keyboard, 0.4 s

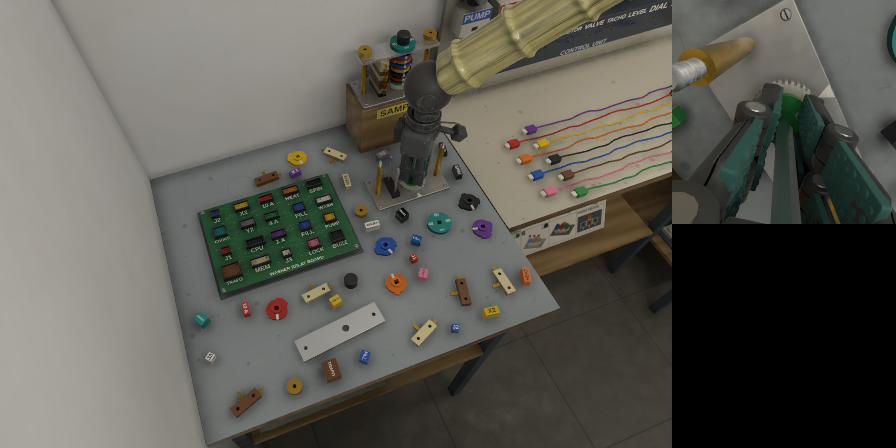R 150 818 653, 0 100 0, -39 0 -92, 15. Base. Camera 1679, -1 84 54, 100 2 0

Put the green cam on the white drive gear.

> z11
